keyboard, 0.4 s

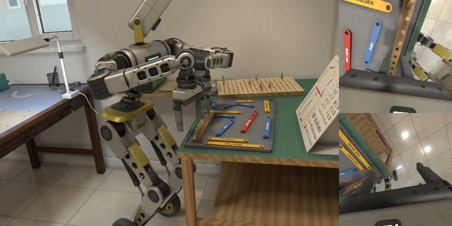R 34 401 1004, 0 100 0, -57 0 -82, 110. L 107 476 1297, 0 100 1, -95 0 31, 26. Base. Camera 564, -3 34 94, 100 9 0

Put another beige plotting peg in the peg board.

L> a15 f3 s26
